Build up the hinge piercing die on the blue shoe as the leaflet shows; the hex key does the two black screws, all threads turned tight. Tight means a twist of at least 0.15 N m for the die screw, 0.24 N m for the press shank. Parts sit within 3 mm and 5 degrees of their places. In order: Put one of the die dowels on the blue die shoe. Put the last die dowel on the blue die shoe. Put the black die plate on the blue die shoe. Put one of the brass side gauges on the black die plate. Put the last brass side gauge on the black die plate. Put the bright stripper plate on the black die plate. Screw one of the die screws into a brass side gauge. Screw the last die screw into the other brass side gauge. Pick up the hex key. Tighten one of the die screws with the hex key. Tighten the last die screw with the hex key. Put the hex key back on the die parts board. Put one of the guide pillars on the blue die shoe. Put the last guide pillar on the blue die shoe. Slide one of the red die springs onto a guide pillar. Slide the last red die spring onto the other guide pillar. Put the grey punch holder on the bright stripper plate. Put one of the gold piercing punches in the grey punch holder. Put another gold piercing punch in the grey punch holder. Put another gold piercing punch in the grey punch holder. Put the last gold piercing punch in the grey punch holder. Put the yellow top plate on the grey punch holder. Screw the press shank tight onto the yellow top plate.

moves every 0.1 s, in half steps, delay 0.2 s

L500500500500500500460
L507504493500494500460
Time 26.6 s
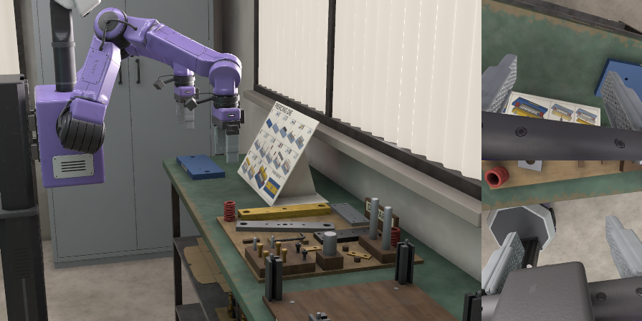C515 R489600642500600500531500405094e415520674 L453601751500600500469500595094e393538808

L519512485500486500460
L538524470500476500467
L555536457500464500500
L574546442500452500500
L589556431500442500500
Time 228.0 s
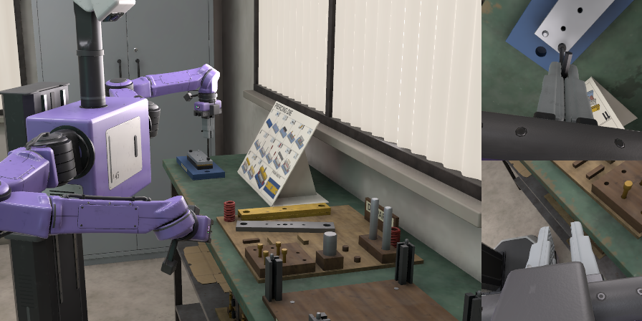C515 R476630579522550584597500474022e386587505 L469624809500600500560500580005e399576763

L499500501500356500500
L499500501500362500500
L499502501500400500500
L500508500
hold
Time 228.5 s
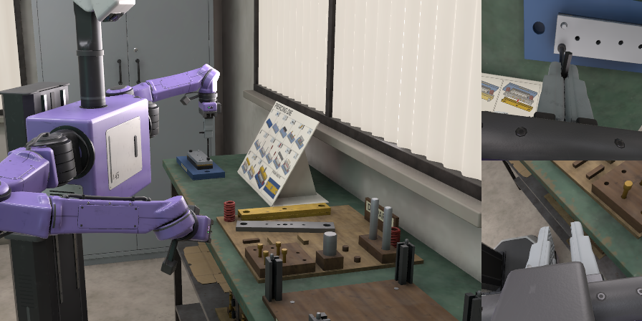C515 R476630579522550584597500474022e386587505 L469624809500600500467500594005e399582764

L500504500500494500500
hold
hold
hold
L500502500
hold
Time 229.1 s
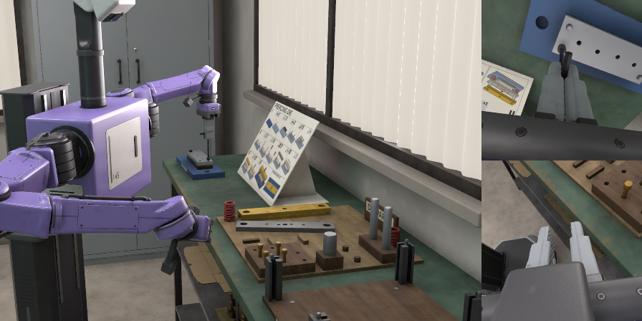C515 R476630579522550584597500474022e386587505 L469624809500600500452500588005e400584764

L500504500
L500504500
L500504500500524500500
L499502499500568500500
L499502499500610500500e493468495
L500500497500636500500
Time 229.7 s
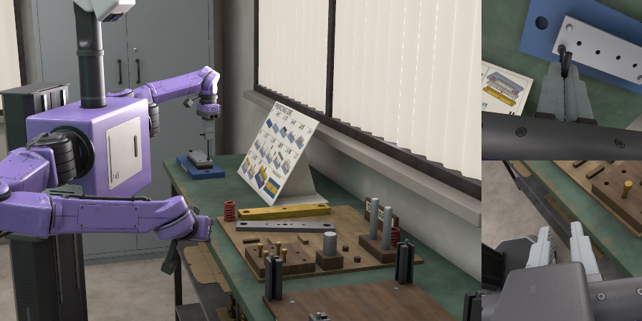C515 R476630579522550584597500474022e386587505 L469625809500600500454500589005e400584764

L500500497500646503500
L500500497500648503500
L499500499500650503500
L499500499500648500500
L499500499500650500500
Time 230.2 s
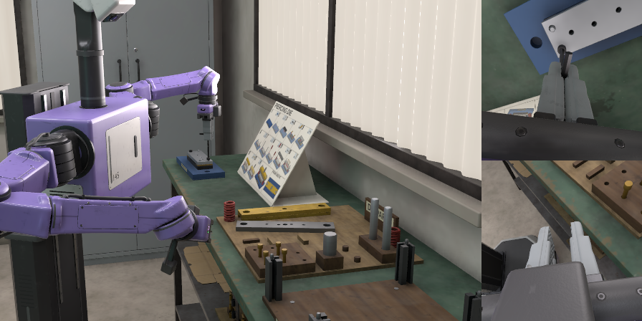C515 R476630579522550584597500474022e386587505 L469625809500600500538500592005e399578763

L497500500500648500500
L497500500501650501500e502468496
L497500500500648500500
L497500500501650501500
L499500501501648501500
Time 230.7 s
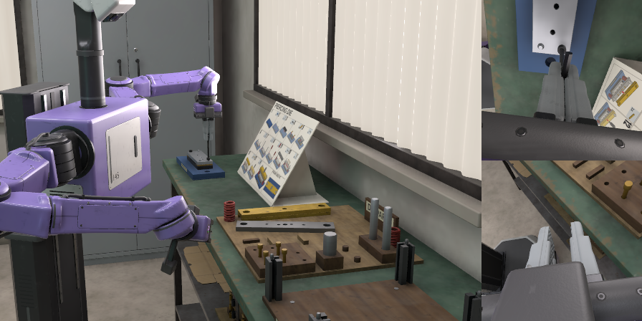C515 R476630579522550584597500474022e386587505 L469626808500600500599500514005e399574762

L499500501501650501500
L499500501500648500500
L499500501500650500500e504476496
L499500501500650500500
L500500500501650501500
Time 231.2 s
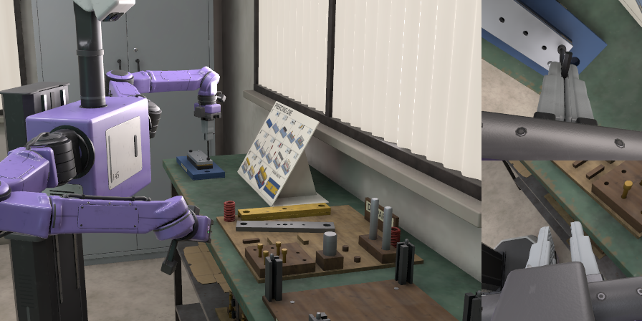C515 R476630579522550584597500474022e386587505 L469626809500600500562500421005e399569761

L501500501501648501500
L501500501500648503500
L501500501499648501500e504484496
L501500501500648500500
L500500500499648499500
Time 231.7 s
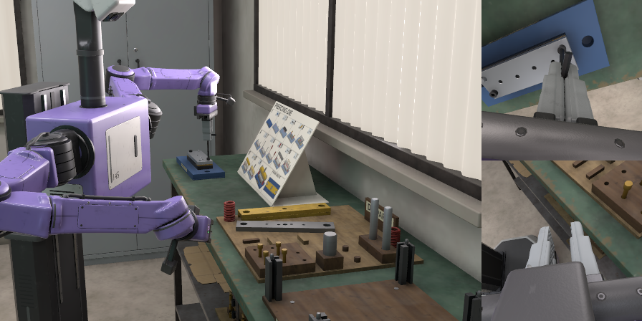C515 R476630579522550584597500474022e386587505 L469626809500600501464501407005e400565761

L500500500500650500500
L500500500499650501500e506486497
L500500500499624501500
L500500500499580501500
hold
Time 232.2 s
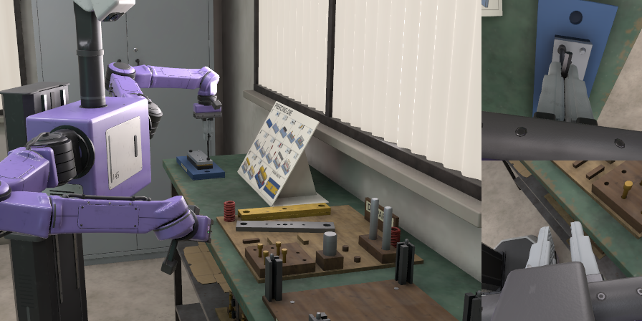C515 R476630579522550584597500474022e386587505 L469626809501600500401501484005e400563760

hold
hold
hold
L500492500500492500500
L500486500500478500500
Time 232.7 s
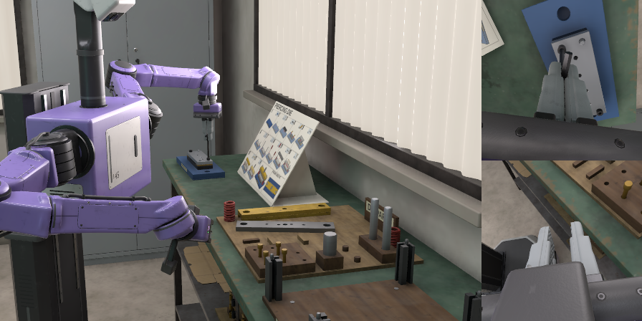C515 R476630579522550584597500474022e386587505 L469626809500600500402500519005e401562760

L499484499500442500500
L499488499500404500500e497502500
L499496499500374500500e497504500
L500500500500362500500
L500500500500358500500
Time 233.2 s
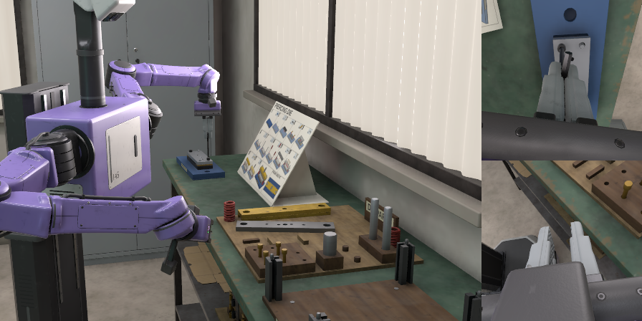C515 R476630579522550584597500474022e386587505 L469624809500600500401500485005e401562760

L499500499500358500500
L499498499500356500500e496508501
L499500499500356500500
L500500497500356500500
L500500497500356500500
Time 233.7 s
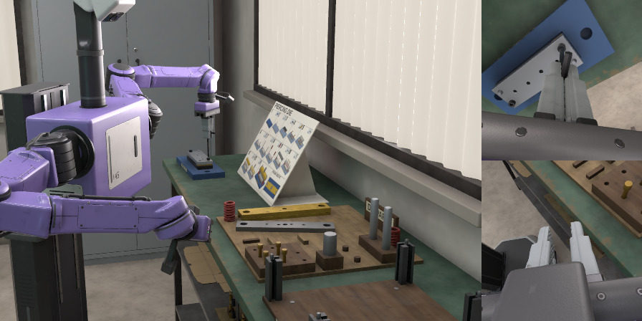C515 R476630579522550584597500474022e386587505 L468624809500600500458500409005e400564761

L501500499501356501500
L500500500501356501500
L501500499500356500500e498516504
L501500499500356500500
L501500499500356500500
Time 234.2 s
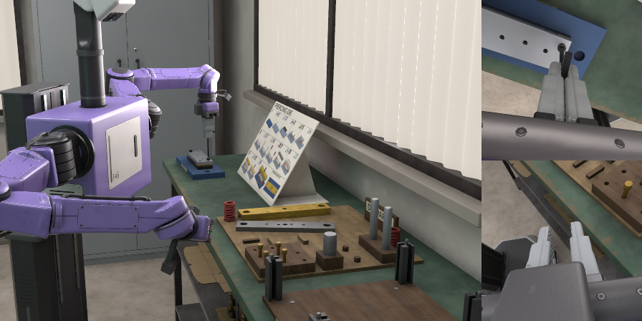C515 R476630579522550584597500474022e386587505 L469624809500600500555500416005e399567761

L501500499500356500500
L500500500500356500500
L500500500500356500500e501518504
L501500501500356500500
L501498501500356500500
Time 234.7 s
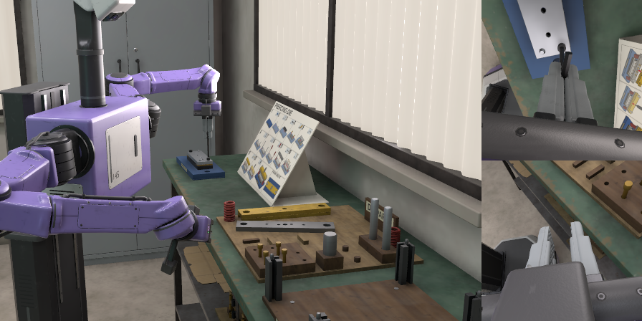C515 R476630579522550584597500474022e386586505 L469624808500600500600500501005e399572762

L501498501500356500500
L500500500500356500500
L500500500500356500500
L501500501500356500500e504524504
L501500501499356501500
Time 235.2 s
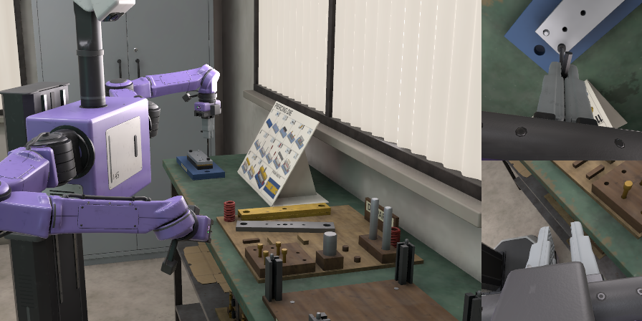C515 R476630579522550584597500474022e386587505 L469624809500600500553500585005e399576763

L500500500499362501500
L500504500500400500500
L500508500500444500500
hold
hold
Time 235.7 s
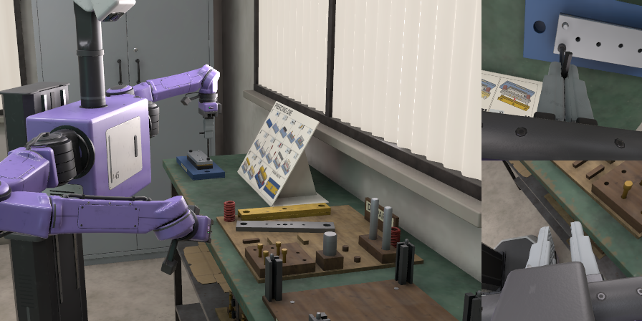C515 R476630579522550584597500474022e386587505 L469624809500600500466500594005e400582764

L500502500500498500500
hold
hold
hold
hold
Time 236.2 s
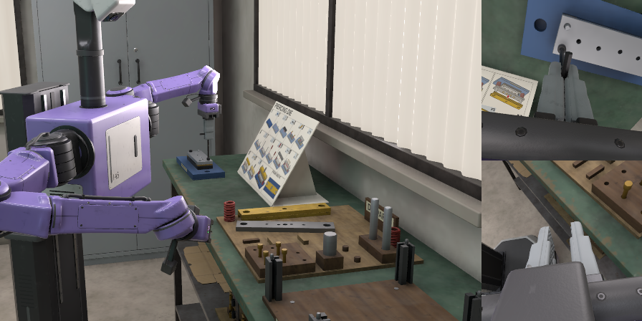C515 R476630579522550584597500474022e386587505 L469625809500600500461500592005e400583764

L499500499
L499502499
L500504500
L500504500500524500500
L500502500500566500500
L499502499500608500500
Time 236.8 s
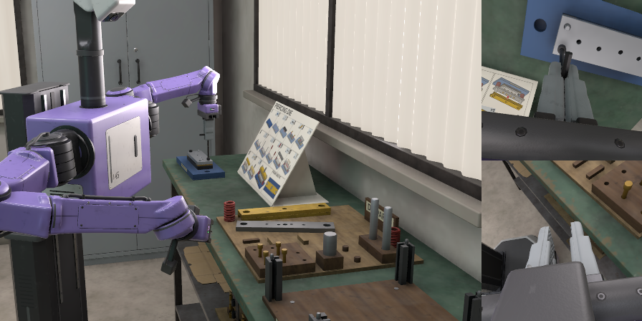C515 R476630579522550584597500474022e386587505 L469625809500600500462500592005e399583764

L499500499500632500500e497468497
L500500497501640501500
L500500497500642503500
L499500499500644503500
L499500499499644501500
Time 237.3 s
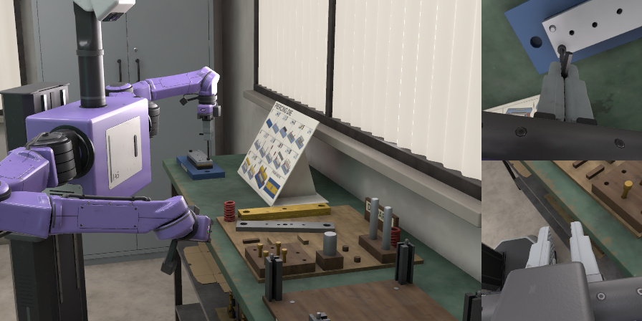C515 R476630579522550584597500474022e386587505 L469626809501600500536500593005e399579763

L499500499500644500500e497470494
L499500499500644500500
L499500499500644500500
L499500499501644501500
L497500500500644500500
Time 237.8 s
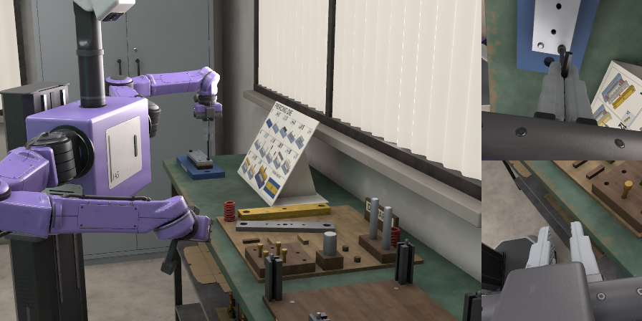C515 R476630579522550584597500474022e386587505 L469626808500600500598500520005e399574762

L497500500500644500500
L499500501500644500500e504474496
L499500501500644500500
L499500501500644500500
L499500501500644500500
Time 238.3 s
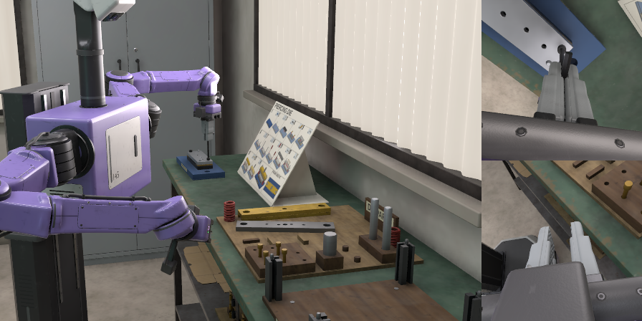C515 R476630579522550584597500474022e386587505 L469626809500600500569500428005e399570762

L500500500501644501500
L500500500501644501500
L501500501500644500500e506484497
L501500501499644501500
L501500501499644501500
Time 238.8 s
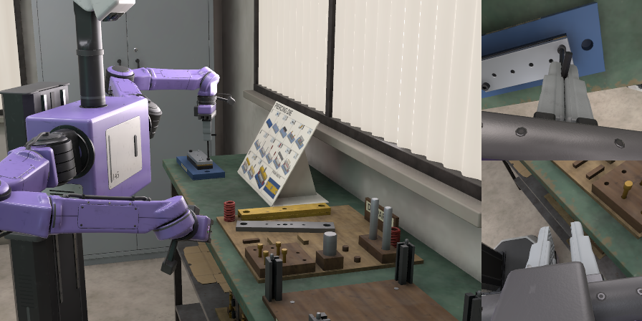C515 R476630579522550584597500474022e386587505 L468626809500600501476501403005e399566761

L501500501500646500500
L500500500500646500500e504484496
L500500500499644499500
L500500500500620500500
L500500500499576501500
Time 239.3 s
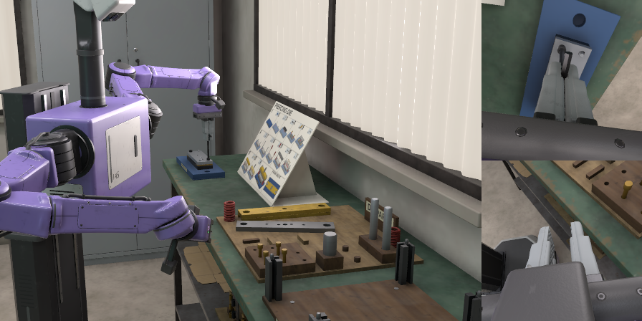C515 R476630579522550584597500474022e386587505 L469626809500600500405500469005e400563760

L500500500499536501500
hold
hold
hold
L500492500500492500500
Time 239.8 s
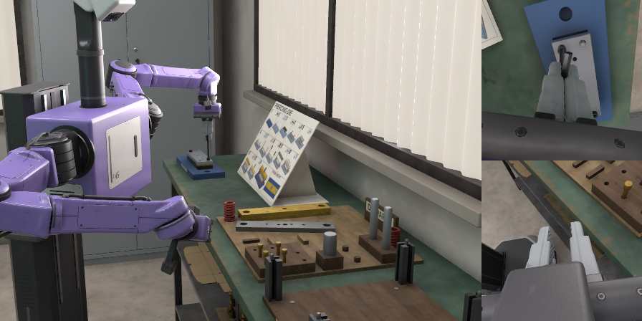C515 R476630579522550584597500474022e386587505 L469626809500600500401500512005e401562760

L500486500500478500500
L499484499500442500500
L499488499500404500500
L499496499500376500500e494506500
L499500499500362500500
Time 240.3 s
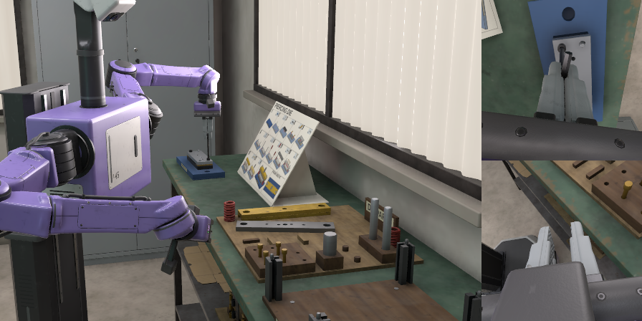C515 R476630579522550584597500474022e386587505 L469624809500600500400500494005e401562760

L499502499500358500500
L499500499500356500500
L500498497500356500500e496510501
L500498497500356500500
L500500497501356501500
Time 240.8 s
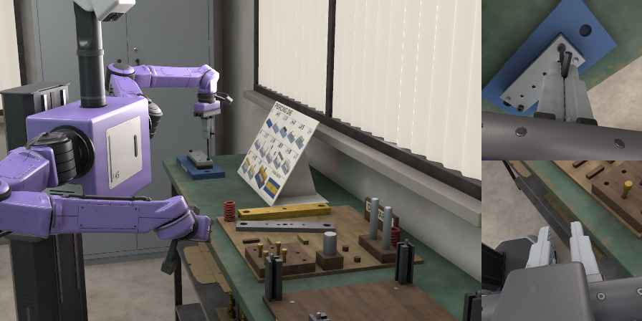C515 R476630579522550584597500474022e386587505 L468624809500600500447500415005e400564760

L501500499500356500500
L501500499500356500500e498514504
L501500499500356500500
L501500499500356500500
L501500499500356500500
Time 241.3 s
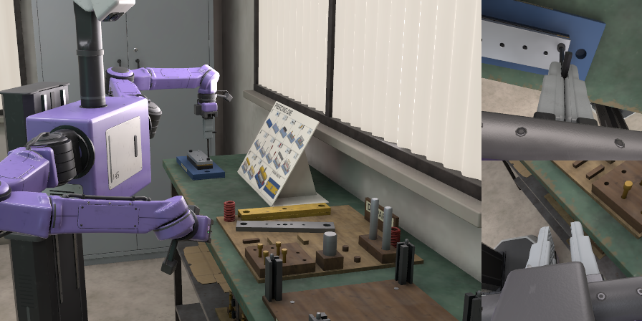C515 R476630579522550584597500474022e386587505 L469624809500600500543500410005e399567761

L501500499500356500500
L501500499500356500500e501516504
L503500500501356501500
L503500500500356500500
L501498501500356500500
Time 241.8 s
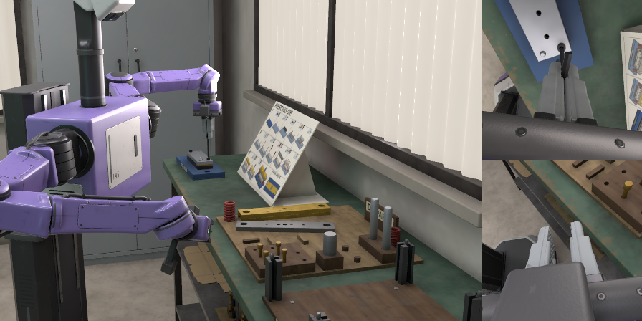C515 R476630579522550584597500474022e386586505 L469624808500600500599500488005e399571762

L500500503500356500500
L500500503500356500500e500520503
L500500500500356500500
L500500500500356500500
L500500500500356500500
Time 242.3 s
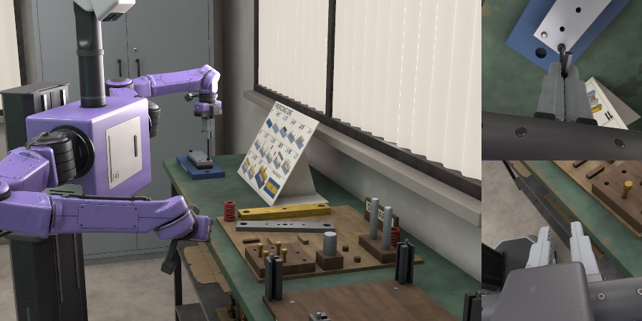C515 R476630579522550584597500474022e386587505 L469624809500600500563500578005e399575763

L500500503500356500500
L500500503500364500500
L499504501500400500500
L500508500
L500508500500478500500
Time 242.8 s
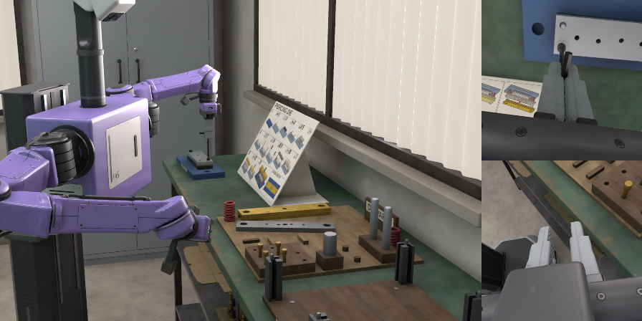C515 R476630579522550584597500474022e386587505 L469624809500600500470500595005e399581764

L500504500
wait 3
L500500500
L500502500
L500504500
L500504500500506500500
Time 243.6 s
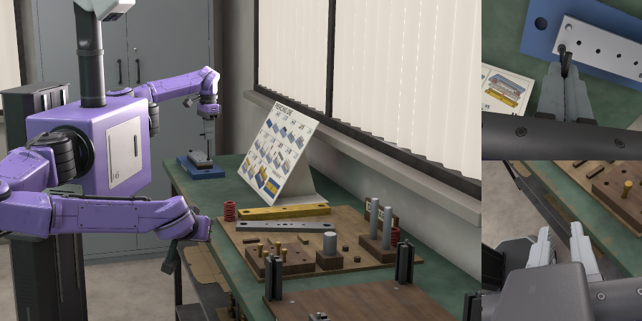C515 R476630579522550584597500474022e386587505 L469625809500600500455500589005e400583764

L500504500500542500500
L499502499500584500500e499474499
L499502499500618500500
L500502497500634500500
L500500497499638501500
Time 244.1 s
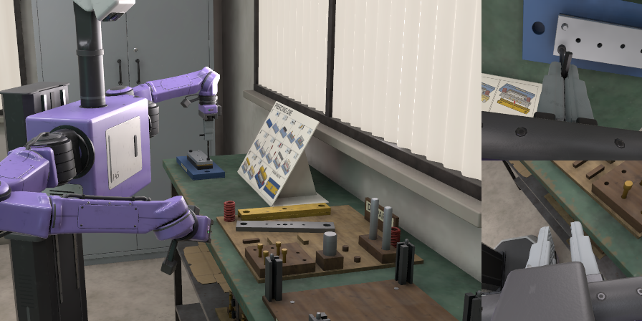C515 R476630579522550584597500474022e386587505 L469626809500600500480500598005e399583764

L500500497500640503500
L499500499501640501500
L499500499500640500500
L499500499500638500500e497470494
L499500499499638501500
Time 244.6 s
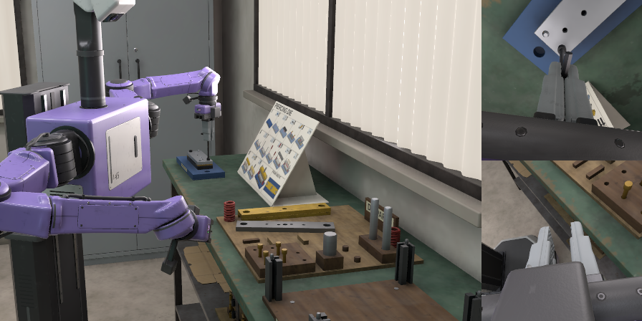C515 R476630579522550584597500474022e386587505 L469626809500600500569500572005e399577763

L500500500501638501500
L497500500501640501500
L499500501500640500500
L499500501500640500500
L499500501500638500500
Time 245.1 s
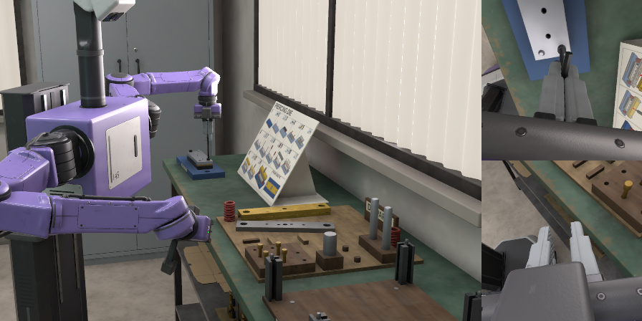C515 R476630579522550584597500474022e386587505 L469626808500600500599500484005e399572762

L499500501500638500500e504476496
L499500501500640500500
L500500503501640501500
L500500503501640501500
L500500503500640500500
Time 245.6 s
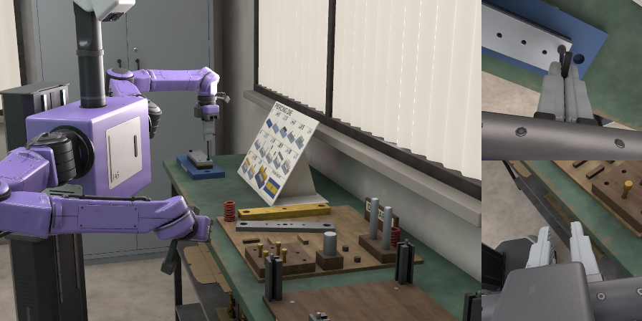C515 R476630579522550584597500474022e386587505 L468626809500600500542500409005e399568761

L500500503500640500500
L500500500501474501500
hold
hold
hold
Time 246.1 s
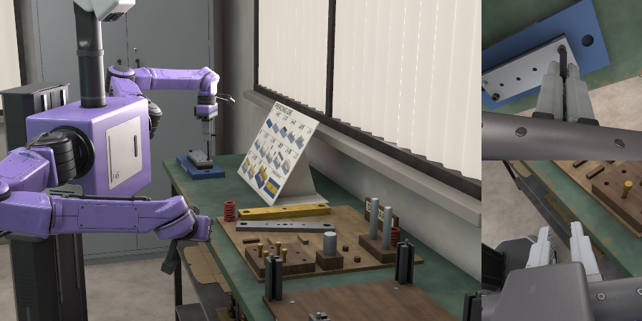C515 R476630579522550584597500474022e386587505 L468626809500600499478499402006e400566761

L500500500501488499500
L500500500501502499500
L500500500501514499500e500490497
L500500500500526500500
L500500500500534500500
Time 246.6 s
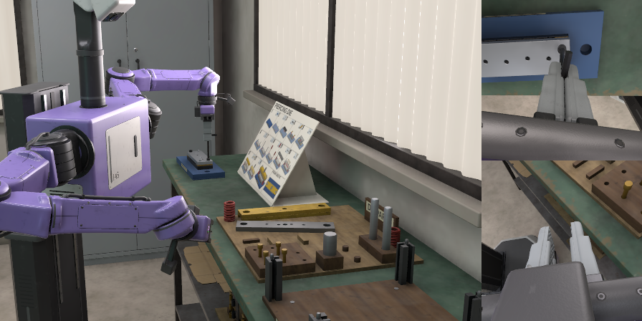C515 R476630579522550584597500474022e386587505 L468626809500600501506501400006e399567761

L500500500500536500500
L500500500500536500500
L500500500499536499500
L500500500500538500500
L500500500500496500500
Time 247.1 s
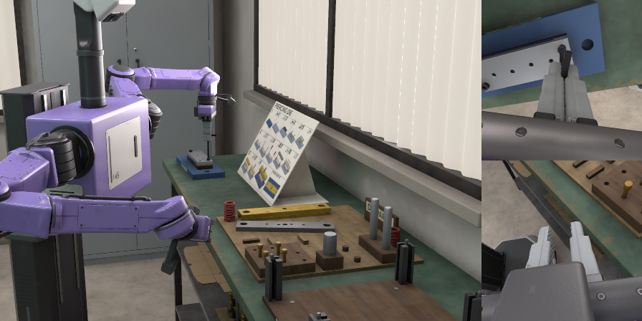C515 R476630579522550584597500474022e386587505 L468626809500600500484500401006e400565761

hold
hold
L500500500503494500500
hold
L500500500501498499500
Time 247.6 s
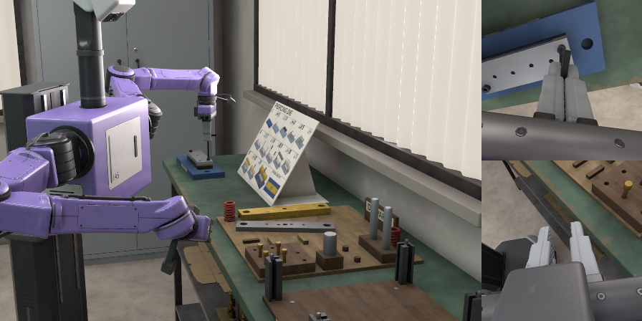C515 R476630579522550584597500474022e386587505 L468626809500600500484500401006e400566761

L500500500501490499500
L500498500500484500500
L500496500500486500500
L500490500500490500500
L500484500
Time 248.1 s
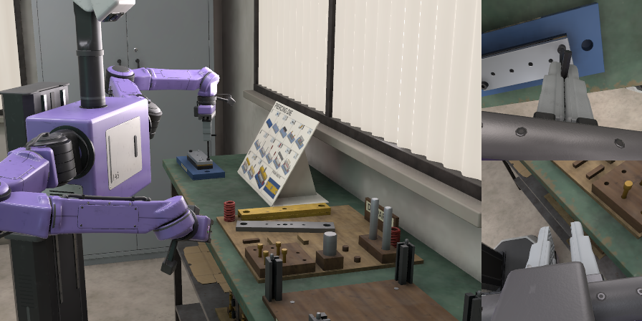C515 R476630579522550584597500474022e386587505 L468626809500600500489500401006e399566761

L501476499
L505470490
L509468481500506500500
L520476460496518501500
L531486439493536501500
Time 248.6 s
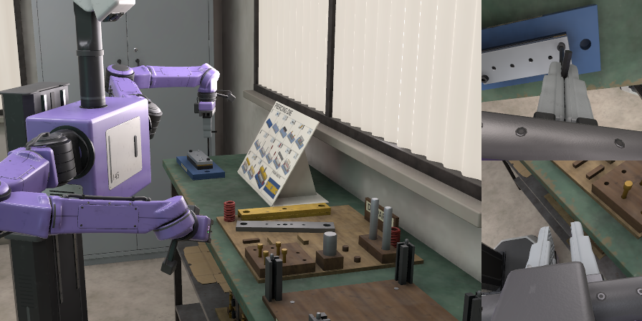C515 R476630579522550584597500474022e386587505 L469622808500600501492501400006e399565760

L545494410490552501500
L555498386490564501500e511490500
L565498367489572500500e518494505
L571498356487576498500e528498510
L573498349485578495500e535506514
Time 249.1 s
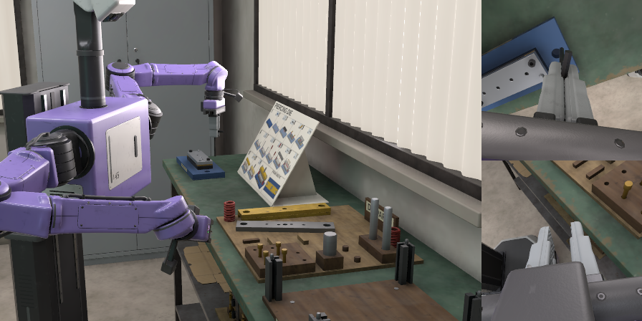C515 R476630579522550584597500474022e386587505 L476620793499600496463496407006e400563760

L570500346485580495500e540510517
L563500344483580494500e547514519
L557500341485580492500
L552500338483580491500
L546498335483580488500
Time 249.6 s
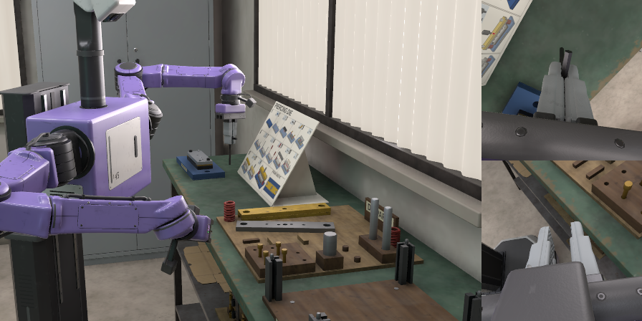C515 R476630579522550584597500474022e386587505 L490620763497599488420491440006e407564763

L539498336482580487500e566530518
L532498340482578487500e573528514
L524498352483570488500
L518498366485562487500
L512498380486556488500
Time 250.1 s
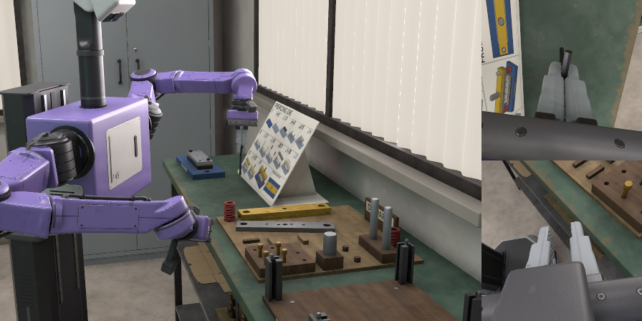C515 R476630579522550584597500474022e386587505 L499619730496598480400494492006e420569767

L507500384486552488500
L506500374486556485500
L504500360485562484500
L499502346484568480500
L494502337482572481500
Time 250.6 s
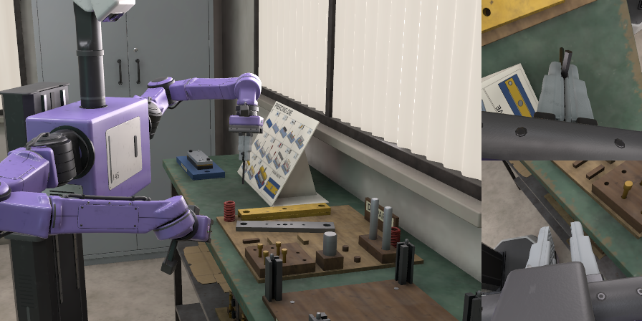C515 R476630579522550584597500474022e386587505 L501619705494596473405503532006e434576768

L485506331482572478500
L480506331481572477500
L474508331481570477500
L470510332481568477500
L464510334480566475500e613548410
